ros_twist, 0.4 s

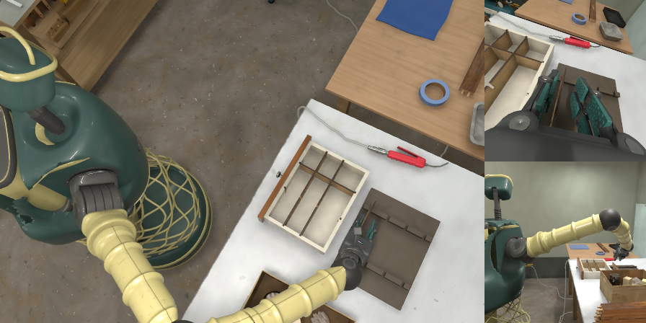R 817 -503 936, 58 52 -62, 67 -75 -1, 32. Base. Camera 509 -655 2260, 1 35 -94, 95 -30 -11

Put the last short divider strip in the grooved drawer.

twist: {linear: {x: -0.003, y: -0.006, z: -0.056}, angular: {x: 0.00, y: 0.00, z: 0.00}}
gripper: {position: 0.032}
cmd_vel: {linear: {x: 0.000, y: 0.000}, angular: {z: 0.000}}
